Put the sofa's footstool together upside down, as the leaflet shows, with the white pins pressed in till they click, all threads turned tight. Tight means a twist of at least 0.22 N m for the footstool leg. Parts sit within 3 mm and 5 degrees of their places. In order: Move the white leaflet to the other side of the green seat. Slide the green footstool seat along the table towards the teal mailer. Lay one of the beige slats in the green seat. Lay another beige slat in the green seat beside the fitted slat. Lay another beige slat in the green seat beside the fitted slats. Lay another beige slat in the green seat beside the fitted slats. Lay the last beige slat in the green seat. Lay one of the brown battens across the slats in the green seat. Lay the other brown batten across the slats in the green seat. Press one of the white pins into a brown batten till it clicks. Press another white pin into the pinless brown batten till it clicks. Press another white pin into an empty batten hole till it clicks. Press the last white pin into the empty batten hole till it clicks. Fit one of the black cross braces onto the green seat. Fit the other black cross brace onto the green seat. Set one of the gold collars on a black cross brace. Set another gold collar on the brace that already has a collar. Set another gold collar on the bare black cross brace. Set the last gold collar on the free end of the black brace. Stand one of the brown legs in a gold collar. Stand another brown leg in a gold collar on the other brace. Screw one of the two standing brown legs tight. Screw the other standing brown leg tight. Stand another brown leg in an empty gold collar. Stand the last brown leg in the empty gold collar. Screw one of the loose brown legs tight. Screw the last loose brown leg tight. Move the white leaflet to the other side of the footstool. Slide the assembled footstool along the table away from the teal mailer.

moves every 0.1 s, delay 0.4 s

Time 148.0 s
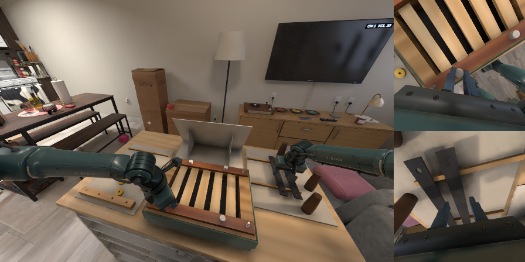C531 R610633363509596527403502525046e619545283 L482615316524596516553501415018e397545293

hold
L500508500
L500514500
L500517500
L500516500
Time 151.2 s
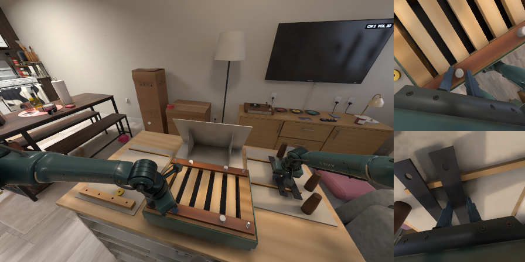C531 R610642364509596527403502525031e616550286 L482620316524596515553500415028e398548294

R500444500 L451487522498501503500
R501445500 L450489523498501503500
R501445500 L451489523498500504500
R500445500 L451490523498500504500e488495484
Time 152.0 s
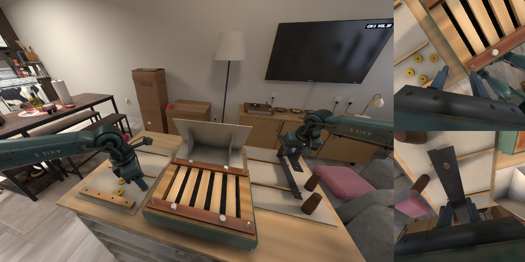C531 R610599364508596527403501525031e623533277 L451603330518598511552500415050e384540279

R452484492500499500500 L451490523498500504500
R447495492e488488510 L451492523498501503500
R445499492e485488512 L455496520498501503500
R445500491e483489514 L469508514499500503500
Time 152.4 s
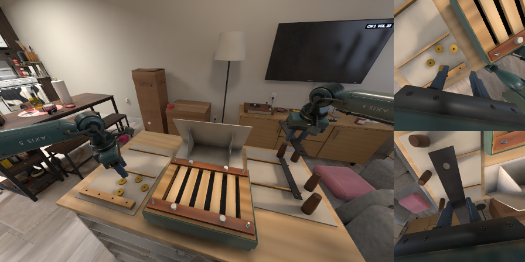C531 R603579363508596527403501526031e622526276 L430599340513599508551500414050e380538274

R445500491 L485519507
R446499491 L496516502
R446501490500499500500
R445500490
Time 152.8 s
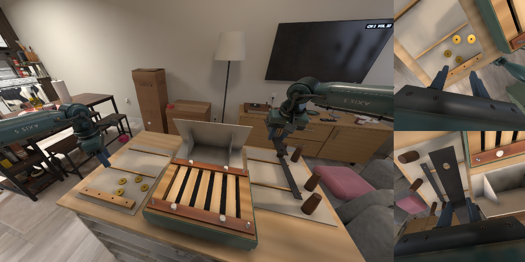C531 R581576359509596528403501525031e617520280 L411596349509599505551499414050e381538275

R445500491
R445500491e467490518
R446500491e465490516
R446499491e463492515
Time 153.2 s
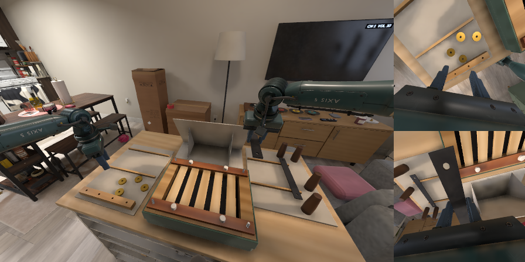C531 R558576355509596528403502524031e608517287 L409601350508600505551500414050e381540276

R446500491e461496515
R446500491e458497514
R446500491500499501500e458497511
R446499491
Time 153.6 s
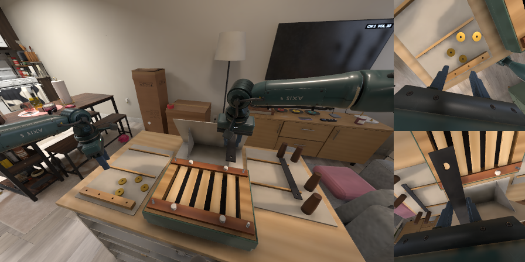C531 R532576352509596528403502524031e590512297 L409601350508600505551500414050e381540276

R446499491
R446500491
R445500491
R445501491
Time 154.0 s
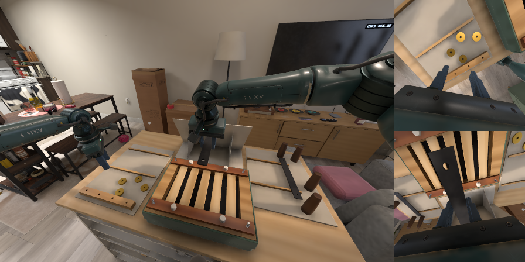C531 R512576348508596528403501524031e576512301 L409601350508600505551500414050e381540276

R448505491501499500500
R454517492
R462530494
R476539497
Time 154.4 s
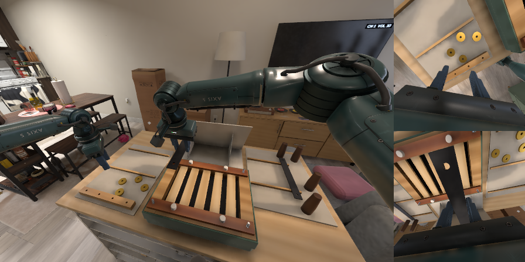C531 R486576344508596528403501524031e551514303 L409601350508600505551500414050e381540276

R489541499
R498540500
R500537500
R500536499
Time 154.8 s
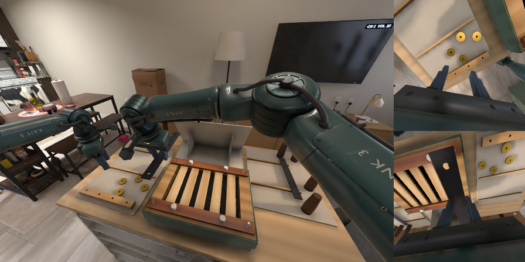C531 R470588342508595529403501523031e535522302 L409601350508600505551500414050e382540276

R500535500
R500532500
R500526500
R500515500
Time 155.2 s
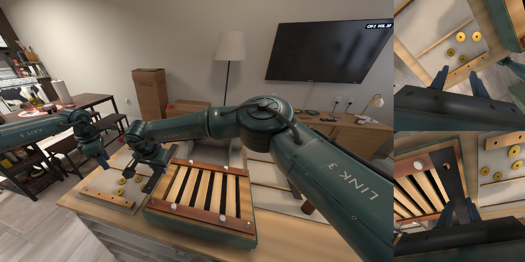C531 R469602342508595529403501523031e533528303 L409601350508600505551500414050e381540276

hold
hold
hold
hold
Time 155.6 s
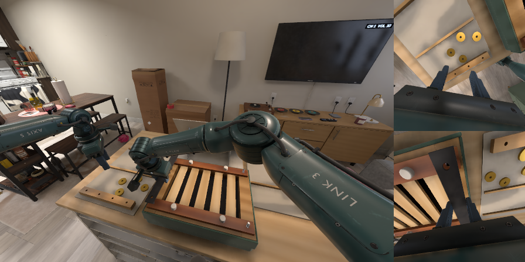C531 R469615342508595529403501523031e532536304 L409601350508600505551500414050e381540276

R500502500499501499500
R500505500
R500507500
R500507501500500499500e500510500
R500508501e501515501
R500508500
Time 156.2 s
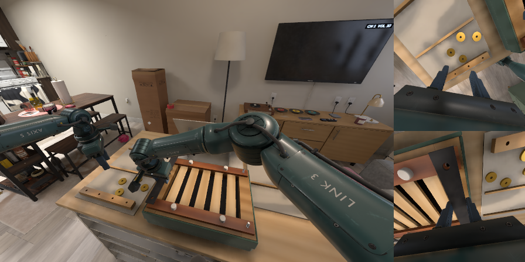C531 R469615342508595529403501523031e531537304 L409601350508600505551500414050e381540276

R500504500
hold
hold
R500505500
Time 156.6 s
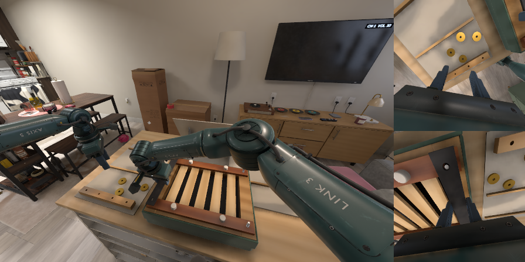C531 R469618342510595528403503523031e531541304 L409600350508600505551500414050e381539276

R500509500500500500510
R500507500500500500508
hold
R500500500
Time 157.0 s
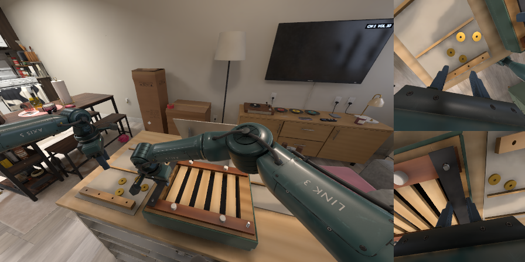C531 R469620342510595528403503523031e531543304 L409601350508600505551500414050e381540276

hold
hold
R501486500
R507473501500500500507
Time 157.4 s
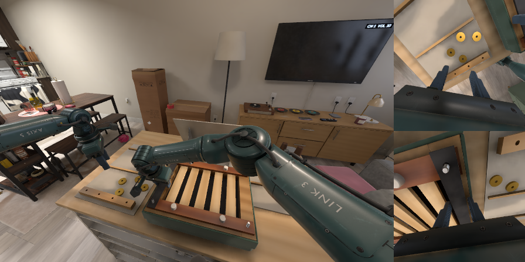C531 R469622342510595528403503523039e530544304 L409601350508600505551500414050e381540276

R524473504
R543484506499500501500
R553493507498500501500
R556498507
R555500507498501500500
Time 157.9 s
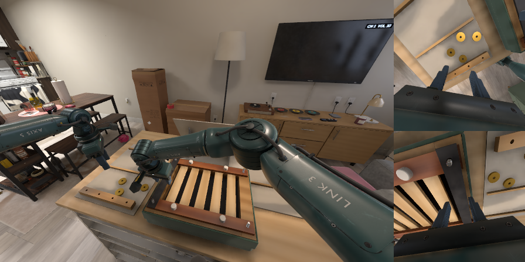C531 R471615342510595528403503523046e532540304 L409601350508600505551500414050e382540276

R556500507
R556500507498500500500
R556499507
R556499507499500500500
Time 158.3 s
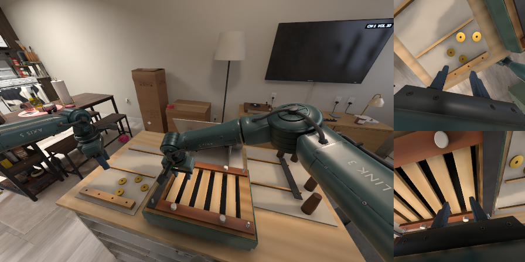C531 R496612345508596526403502524046e558533309 L409601350508600505551500414050e381540276

R556500507498501500500
R555500508
R555499508499500500500e539496484
R556499507499500500500
